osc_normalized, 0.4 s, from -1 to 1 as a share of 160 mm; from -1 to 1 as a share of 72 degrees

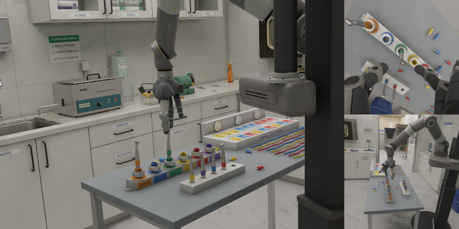R 529 269 1017, 1 0 -100, 88 -47 1, 61, tips 0 -43 176, 30 121 161, 0 41 178, -30 122 159. Base. Camera -856 693 1338, 94 -30 -19, -31 -95 -6

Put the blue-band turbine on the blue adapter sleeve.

[-0.366, -0.318, -0.051, 0.002, 0.007, 0.086, 0.19, 0.000, 0.000, 0.000, 0.000, 0.009, -0.002, 0.000, 0.000, 0.000, 0.000, 0.000, 0.000, 0.000, 0.000, 0.000]
